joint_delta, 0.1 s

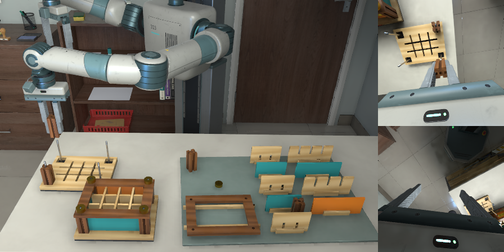R joints 118 54 -88 122 -62 102 -109, 453 -272 310, 0 0 -100, 0 100 0, 128. L joints 93 11 -86 72 -89 95 100, 690 6 148, 0 0 -100, 62 -78 0, 27. Torso joints 599. Base. Camera 1204 1005 801, -66 -53 -52, -63 77 1

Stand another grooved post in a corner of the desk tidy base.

L487503495505491487501473 B500500500
